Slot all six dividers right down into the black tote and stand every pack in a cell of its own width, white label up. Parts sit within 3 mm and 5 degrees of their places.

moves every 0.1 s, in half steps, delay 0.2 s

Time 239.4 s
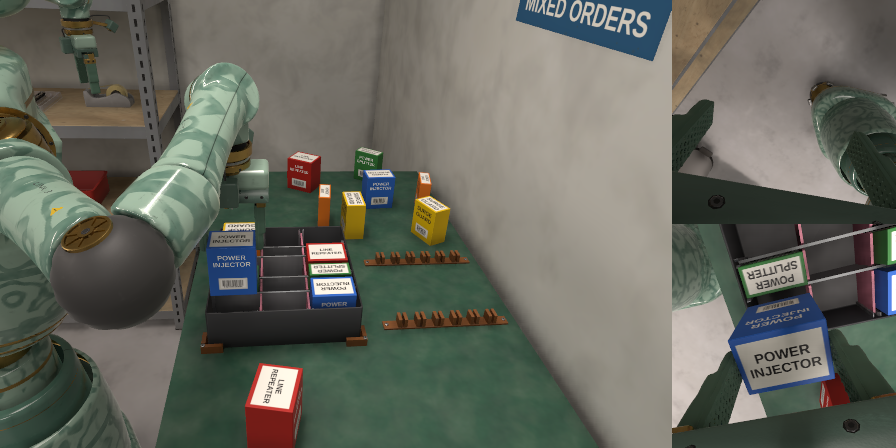C529 R463596400500600500599501512069e454557330 L343583561500600500560500420110e284509523

hold
R500506500500502500500
R500514500
R500522500
R498524499
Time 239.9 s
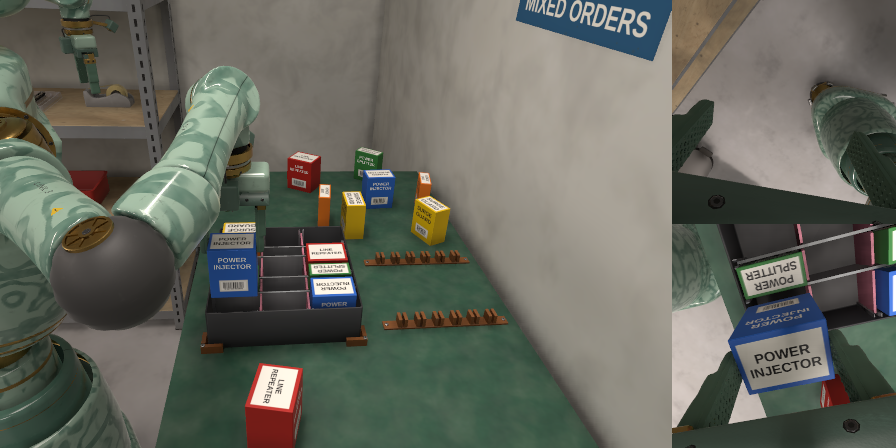C529 R463598400499600500599501511069e454557330 L343583561500600500560500420110e284509523

R498526499
R500524500
R501526498
R499526498
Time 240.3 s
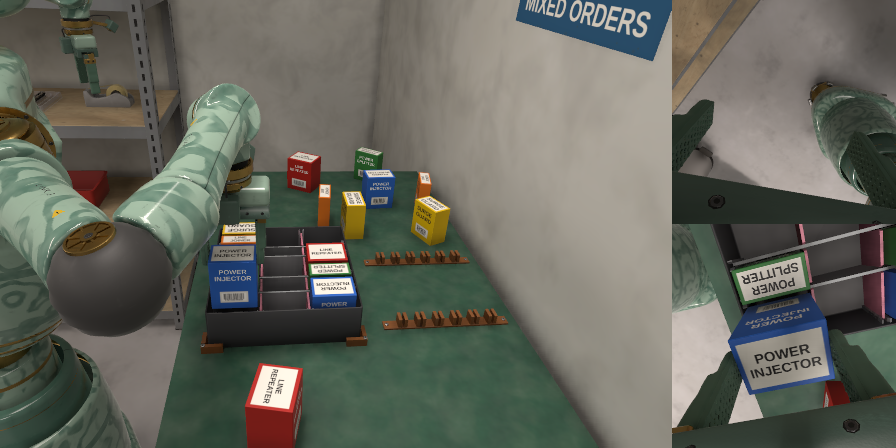C529 R463604400499600500599501511069e454558329 L342583561500600500560500420110e284509523

R498534499
R500542500
R500546500
R498544499
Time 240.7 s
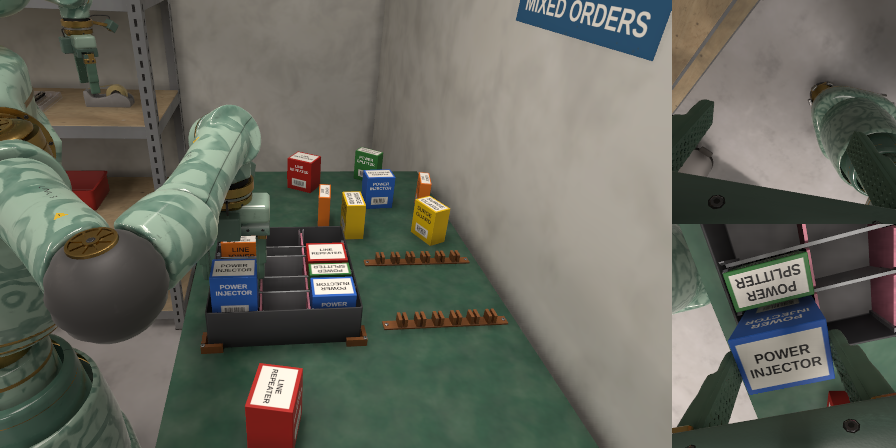C529 R463611400499600500599501511069e453560329 L342583561500600500560500420110e284509523

R498534499
R500520500
R500508500
hold
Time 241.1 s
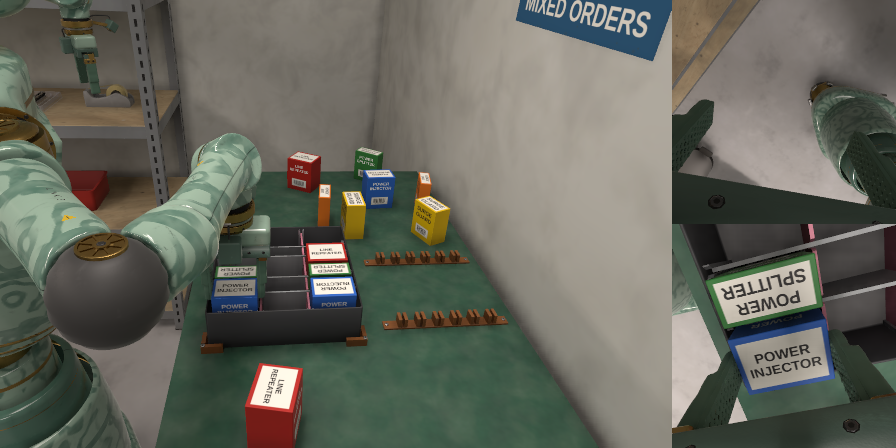C529 R463619400500600500599501511069e453561329 L343583561500600500560500420110e284509523

hold
R500500500500500500517
hold
hold
hold
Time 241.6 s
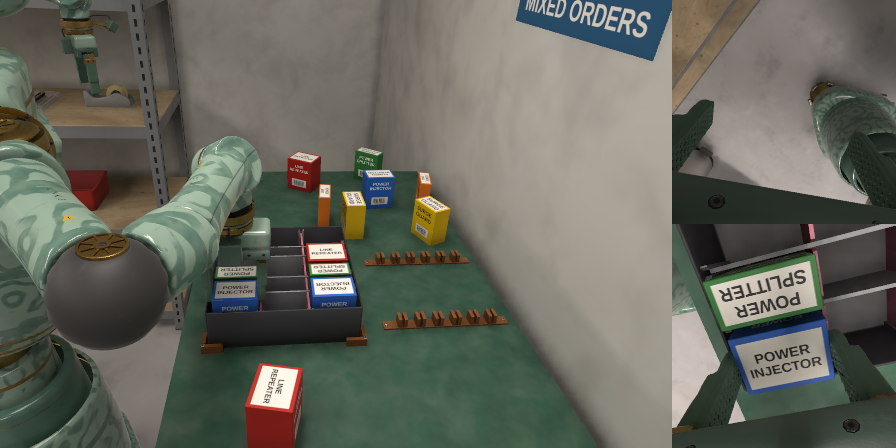C529 R463619400500600500599500511084e453561329 L342583561500600500560500420110e284509523

R498494499
R499482498
R501468498
R500458500
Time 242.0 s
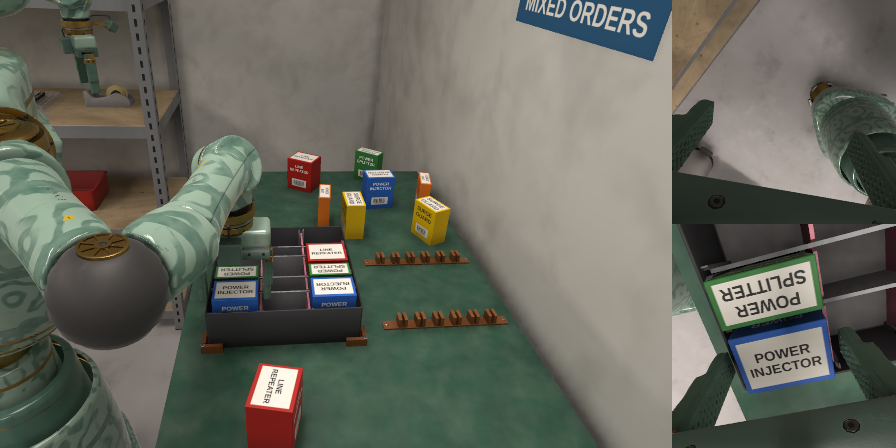C529 R463618400500600500599500511086e453560328 L343583561500600500560500420110e284509523

R500460500
R500470500
R500484500
hold
